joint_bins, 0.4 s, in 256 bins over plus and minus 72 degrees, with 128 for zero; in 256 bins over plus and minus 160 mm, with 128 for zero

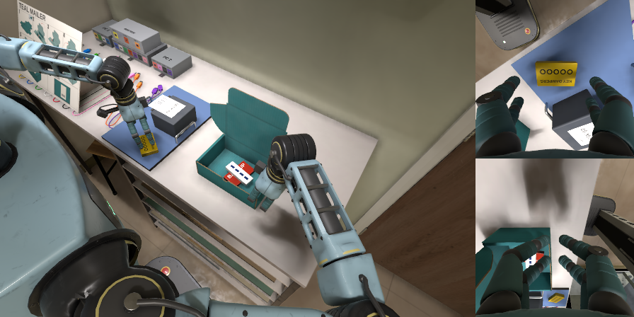R joints 68 52 -75 113 -97 85 48, 423 -153 996, -3 17 -98, -98 -18 0, 12, tips 19 -14 131, 19 14 131, -19 14 131, -19 -14 131. L joints 26 86 -44 135 -108 77 118, 337 297 966, 6 -2 -100, 36 93 0, 102, tips 19 59 131, 19 -59 131, -19 -59 131, -19 59 131. Torso joints 784. Base. Camera 129 -323 1591, 45 41 -80, 70 -71 3

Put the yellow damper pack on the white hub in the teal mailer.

128 128 128 128 128 128 128 27 128 128 128 128 128 128 128 128 128 128 128 128 122 121 122 121 116 122 128 233 128 128 128 128 128 128 128 128 128 128 128 128 128 128 128 128
